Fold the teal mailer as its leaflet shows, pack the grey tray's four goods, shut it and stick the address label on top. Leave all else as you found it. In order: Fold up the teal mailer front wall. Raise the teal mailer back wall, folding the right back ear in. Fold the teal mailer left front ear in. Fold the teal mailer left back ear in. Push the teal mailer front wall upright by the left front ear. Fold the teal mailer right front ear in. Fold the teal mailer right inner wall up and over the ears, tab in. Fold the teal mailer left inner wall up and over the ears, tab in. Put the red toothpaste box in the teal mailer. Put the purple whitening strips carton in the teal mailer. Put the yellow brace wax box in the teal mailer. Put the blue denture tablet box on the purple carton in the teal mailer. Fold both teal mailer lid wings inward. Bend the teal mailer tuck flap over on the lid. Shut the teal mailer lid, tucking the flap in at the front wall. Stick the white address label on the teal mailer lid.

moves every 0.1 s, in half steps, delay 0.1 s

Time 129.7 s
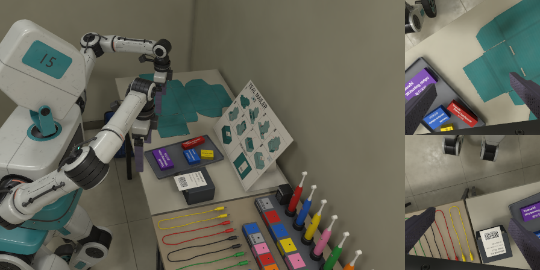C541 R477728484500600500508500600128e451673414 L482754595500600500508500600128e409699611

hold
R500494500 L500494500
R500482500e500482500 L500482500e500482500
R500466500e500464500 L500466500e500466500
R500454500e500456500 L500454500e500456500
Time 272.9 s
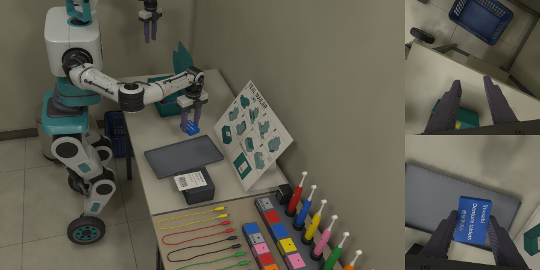C541 R514767575500600500574500567051e464693520 L456748726500600500561500579039e390691759

R478500578500464500500
R477500576500462500500
R477500576500462500500
R478500578503462501500
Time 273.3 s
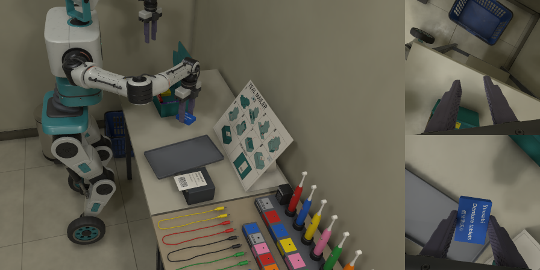C541 R509767592500600499553501585051e470691529 L456748726500600500561500579039e390691759

R478500578503462501500
R478500578500464500500e524492553
R478500578500464500500e524490561
R479498576500462500500
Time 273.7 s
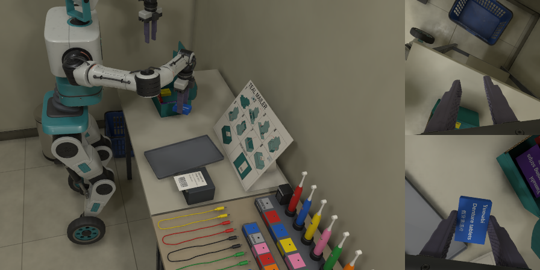C541 R505767609500600500526500596051e475690541 L456748726500600500561500579039e390691759

R478500575500462500500
R477500576502464499500
R478500578503464501500
R478500578501462502500
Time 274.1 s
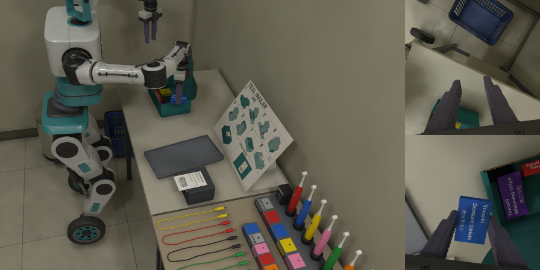C541 R500767626500600500498500600051e479691554 L456749726500600500561500579039e390691759

R478500575500462500500e507500568
R481500564502464499500e504498559
R483502553502466499500e501498547
R486516549502474499500e501512544
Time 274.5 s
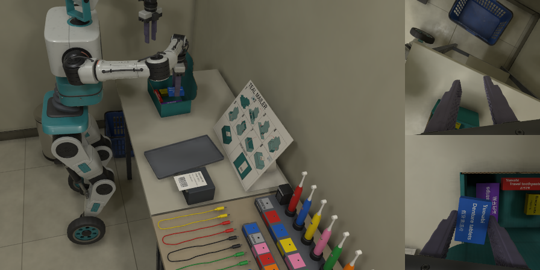C541 R495767640500600500470500595051e480691567 L456749726500600500561500579039e390691759

R486528546500484500500e500518542
R492522529
hold
R500500500
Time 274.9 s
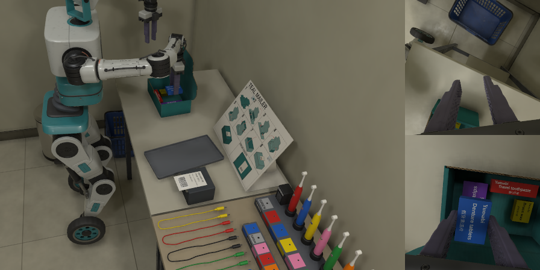C541 R494772647500600500464500593051e480694574 L456749726500600500561500579039e390691759

hold
R500506500
R500536500
R500568500500498500500
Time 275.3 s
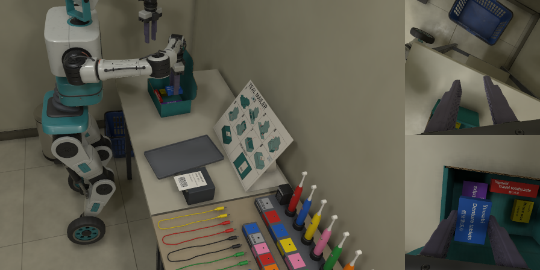C541 R494775647500600500464500593051e481696574 L456748726500600500561500579039e390691759

R500578500
R500570500
R500552500e500520504
R500532500
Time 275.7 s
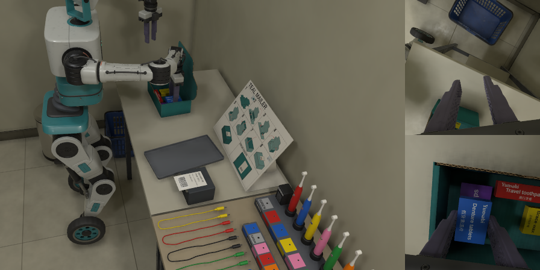C541 R494790647500600500463500593051e481703576 L456749726500600500561500579039e390691759

R500514500
hold
hold
R500498500500500500513
hold
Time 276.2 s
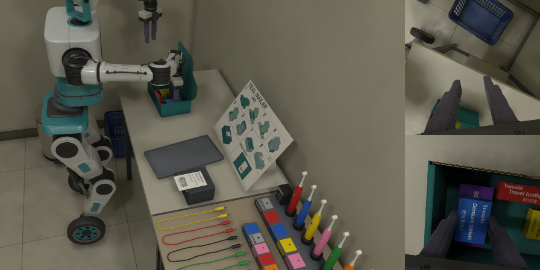C541 R493792647500600500463500593051e481704576 L456748726500600500561500579039e390691759

R502496499
R502492499
R500470500
R500444500
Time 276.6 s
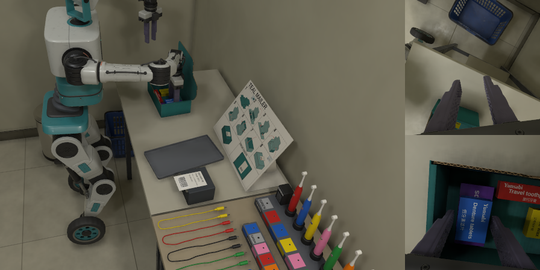C541 R494790647500600500463500593064e481702575 L456749726500600500561500579039e390691759

R500422500
R501410497
R502414487500494500500e497450483
R507426477500488500497
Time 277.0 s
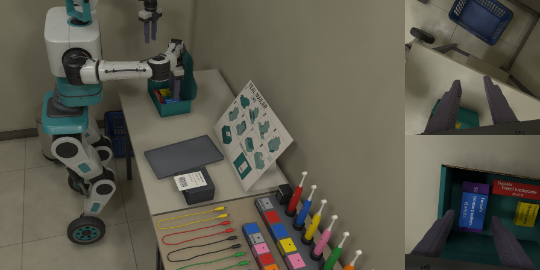C541 R494772646500600500462500593064e480693572 L456749726500600500561500579039e390691759

R509450476500478500500
R508468479498468501500
R509474476498464501500
R510474470500464500497 L505498497500502500503
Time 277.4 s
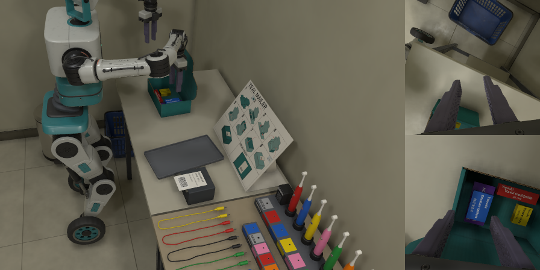C541 R495762641500600500445500584061e480689567 L456749726500600500561500579039e390691759

R511472465500464500500 L535492476497514499500
R513472464500464500497 L567484456496528498500
R514472465500464500500 L582482447495534496500
R510470468500464500497 L582480447493536497504
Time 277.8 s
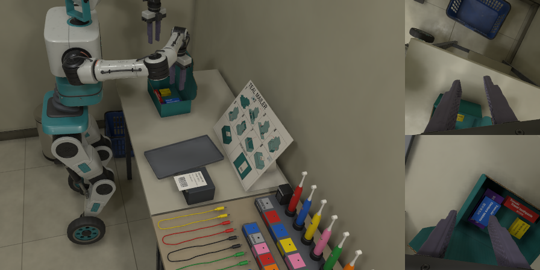C541 R498756634500600500424500565055e479688560 L466746720501600498571501570041e402689755

R511472472498464501500e495486480 L580480448493536497500
R514476477498464501497 L582480447495534496500
R518478484500464500500 L582482447495534496500e573484450
R522478491502464499500 L575484451495532496500
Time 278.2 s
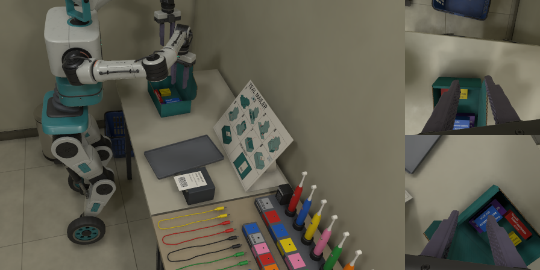C541 R501750628500600500409500542049e478686556 L484742708501600493588503548043e419686745

R527480498504466500500 L546488471498520497500
R528484504503466501500 L515496490
R529484508503464501500 L501500502
R529486513504464500500
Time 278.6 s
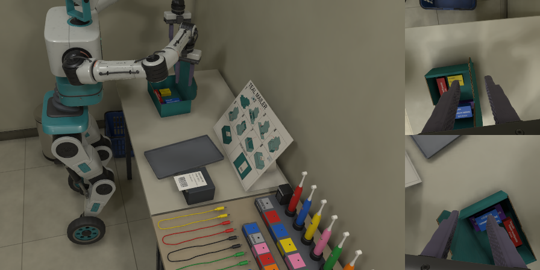C541 R507746628499600502401499516049e479686557 L492740702501600492593502537043e425685741

R529488513504464500500
R529486513504464500500
R530486514504464500500
R530488514503464501500
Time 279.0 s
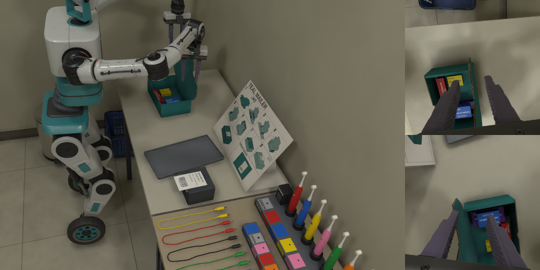C541 R513743630498600506401498488049e479687562 L492740702501600492593502537043e424685741

R529488513503464501500
R528486511504466500500
R518492506504480500500
R506498501
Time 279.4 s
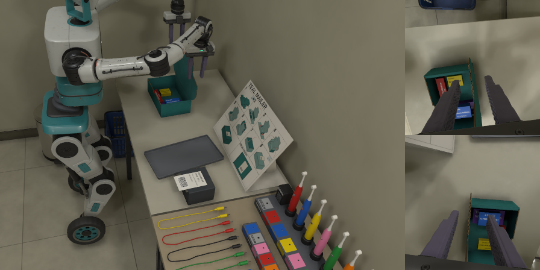C541 R519740633495600508407498464049e480687568 L492740702501600492593502537043e424685741

R500500500499500498497
hold
R500500500500500500500
hold
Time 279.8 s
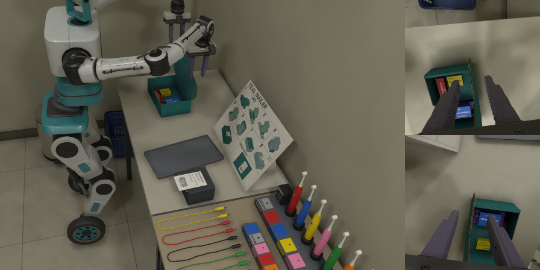C541 R519740633495600507407498463046e480687568 L492740702501600492593502537043e424685741

hold
hold
R501518502500500500489e500500500 L500518500500500500492
R501538502500500500480 L498538501498500501483
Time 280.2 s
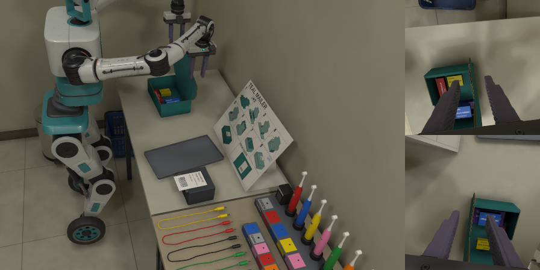C541 R519740633495600508407498463037e480687568 L492740702502600492593502537043e424686741

R500546500 L498548501
R500546500498500501474 L499546498500498500460
R496540505498504501500 L499538494500492500467
R493530507500512500500 L497530492501486502500
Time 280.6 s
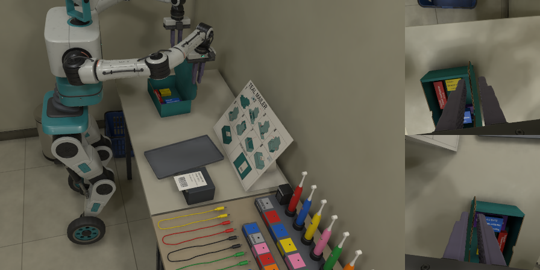C541 R519749633495600507407498463003e480691567 L491750702501600491592502539003e424690742

R490528506498522501500 L495524492501478502500
R488528507497530502500 L495526489502470503500e498500501
R488528507495534503500 L495526489501466506500e501494497
R485528507495536503500 L493524488501464506500
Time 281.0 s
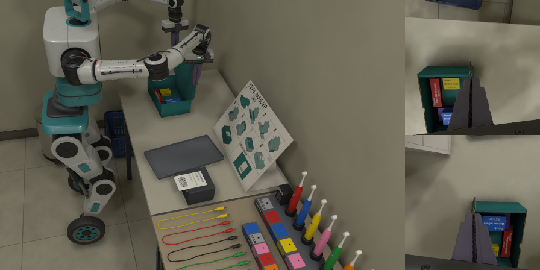C541 R518749632498600506402499481002e480690565 L490750701503600493583501555002e423688742

R485528507497536502500 L493524488501464506500
R486528508498536504500 L494524487501464506500
R485526507496536505500e501500506 L494522487503464508500
R484524508494534506500e500494512 L492522486501464509500
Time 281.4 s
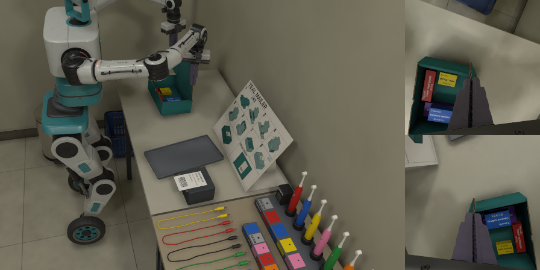C541 R515750633500600505400500509002e480689564 L488751700504600497565500576002e423687742

R484524508494534506500e501500513 L492520486499466510500
R484522508494536506500 L492520486499466510500
R486522508494536506500 L493518485502464511500
R486522508494534506500 L494518487502464511500
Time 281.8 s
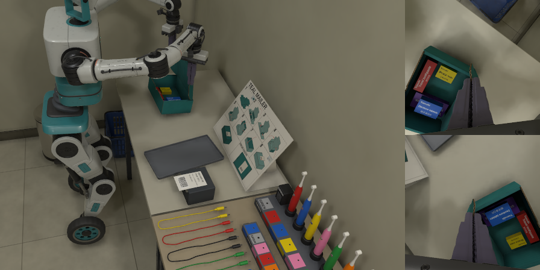C541 R513750633500600501407500536002e480688566 L487751697501600499542500591002e425686740

R486520508494534506500 L496516486499464510500
R486520508495536508500 L496516486497464511500
R487518510495536508500 L496516486497464511500
R487518510495536508500 L496514486499464510500
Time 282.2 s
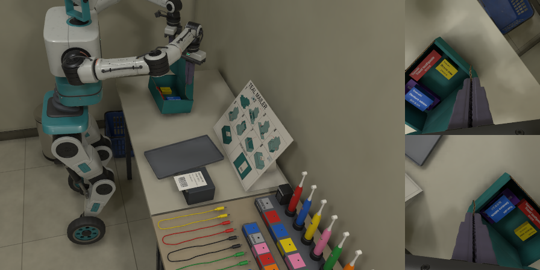C541 R510751635499600498419500559002e480688569 L486751695497600500516500599002e427686738

R490518511495536508500 L499514487498464508500e511498488
R490518511495536508500 L499514487498464508500e510498489
R490516511495536508500e499500517 L499514487498464508500e510500489
R493516511497536507500e500502514 L502514487498464508500
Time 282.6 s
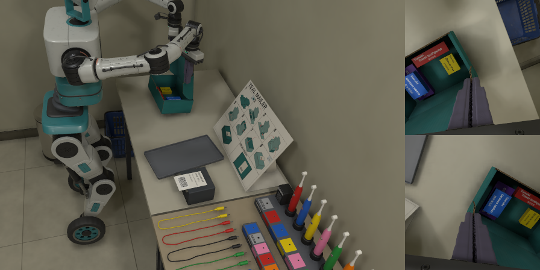C541 R508751636495600496438500579002e479687572 L486751692495600499489500599002e429684736

R493516511497536507500e500504514 L502512487496464509500
R493516511497536507500 L502512487498464508500
R493516511497536507500 L502512487497464507500
R495516510497534507500 L503512489497466507500
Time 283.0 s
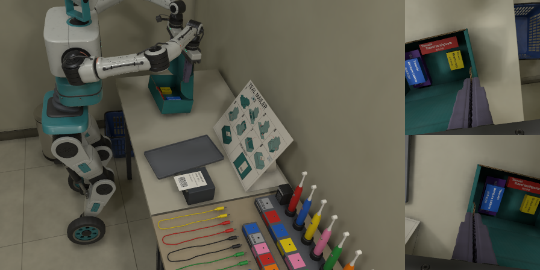C541 R507751639492600497462500592002e479687574 L486751690492600497463500593002e430684734

R498516508498522504500 L503512493499478506500
L501512497
hold
R500514500
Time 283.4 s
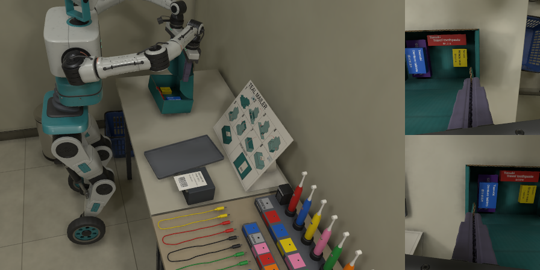C541 R506751640490599497474500597002e479687575 L487751688492600495451500587002e431684734

R500514500499498503510 L498512501498502504510
R501514494500484500506 L496512505498514501506
R504514491501470497509 L494512509502528499509
R505514490502464496500 L496512512501536497500
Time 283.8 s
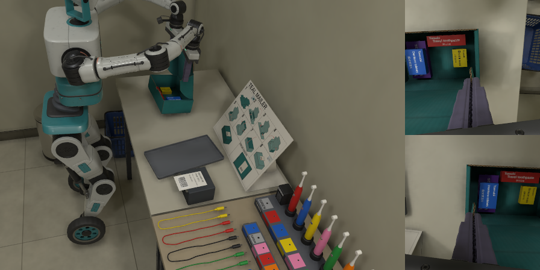C541 R507752639492600497466500594012e479688574 L486752689492600496458500591010e430685735

R505502490505464497503 L496502512500538496503
R504498488506464494500 L495498510500536493500e487496513
R505498490506464494509 L495498510500536493503e485496514
R505500490502464496500 L495500510501536494500e487500513
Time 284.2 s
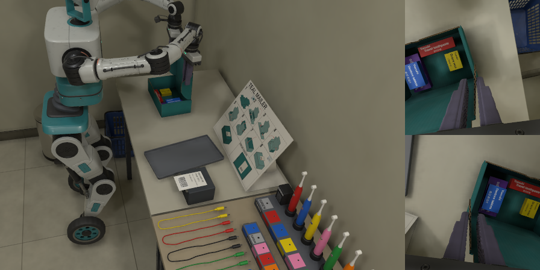C541 R508753637496600498442499581019e480688568 L485753692496600498485501599018e427685738

R505500490502464499500 L496500512501536497500e490504511
R504500488500464500500 L496500512500536500500e493502507
R504502488500464500504e499498491 L496502512498536501505e493502507
R504502488501462502500e499500487 L494502513498536501500
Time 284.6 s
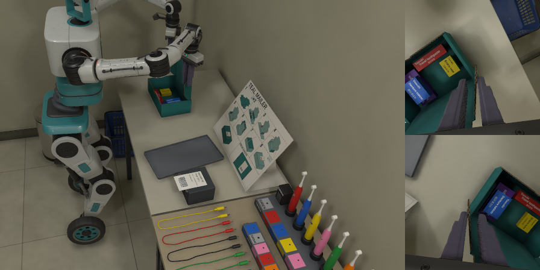C541 R509753634498600499422499562023e480688566 L484753694497600499513501599023e425685740

R505500485501462502500e499502484 L492500514499536498500
R503500482503464501500e500502481 L490500511499538498500
R497500480502464499500 L486500511499536498500
R492500476504464500500 L477500512498536497500
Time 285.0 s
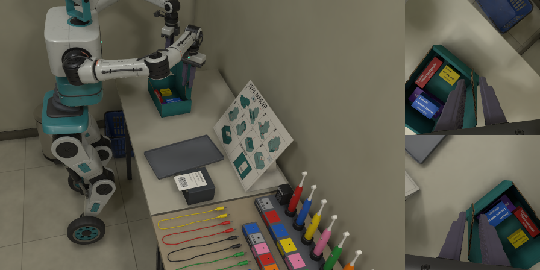C541 R510753631497600500407498537023e480689562 L482753697498600499540502592023e423686743

R489500471506464499500 L471500514495536496500
R489500467506464499500 L468500513495536496500
R490500469504464500500 L471500514498536497500
R503502479504464502500 L488502519498536497500
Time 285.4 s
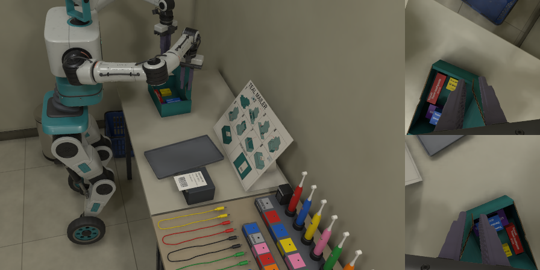C541 R507753624498600503401498510023e479690552 L476753700501600496564503577023e415689748

R521502492504464502500 L509502522496536498500
R536502501504464502500 L528502525494536499500
R545502508504464500500 L537502526496536498500
R546504509504464500500e505502530 L539502525496536498500e516502492
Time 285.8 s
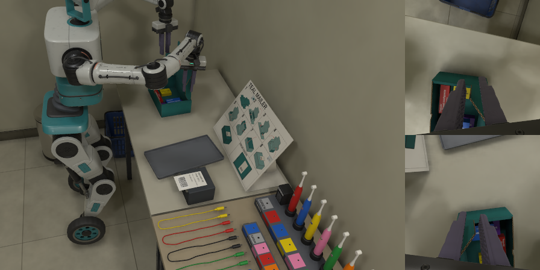C541 R513753623496600506402497482023e479692554 L479753705501600493582503557023e415691749

R541502512503466501505 L536504520496534498504e517500489
R519500526503478501500 L530502495499522498500
R495502541502490499514 L525502468502510499513
R481500545 L520500452
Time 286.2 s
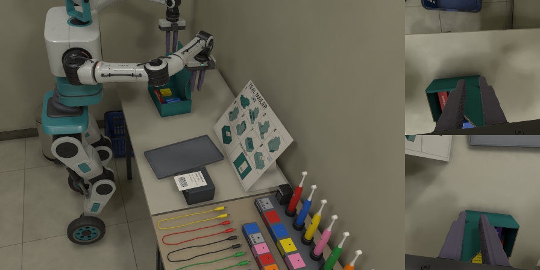C541 R519753627493600507407496463026e480693562 L486753706500600491592504539023e420691745

R472500546499500498507 L515500448499500498520
R469500548 L513500445
R472500550500500500480 L516500446500500500480
R485500552e497494540 L524500452500500500500
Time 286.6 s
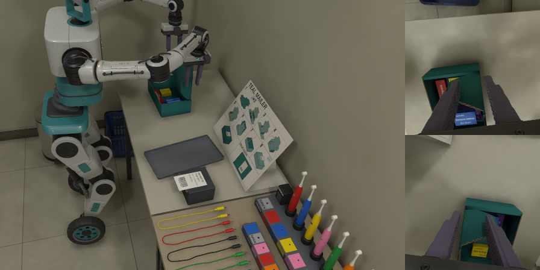C541 R513753637494600506408497462043e481693569 L490753695500600491592503538043e427691740

R497502552503502501466 L534500460499500498465
R504500547 L536500471e529494468
R503500538503500501493 L530498479499500498460
L515498490
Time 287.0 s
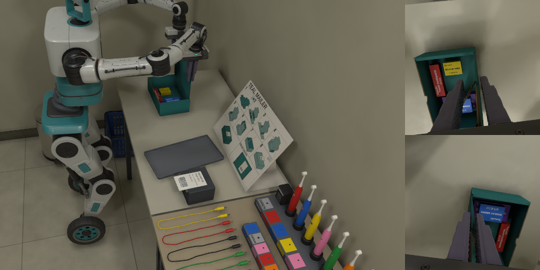C541 R513753647494600506407497463006e480692578 L496753687500600491593503538009e433690733

R497498511 L506500494
R497498507 L504500495499498498500
L503500498
R498498504503500501490 L502500499
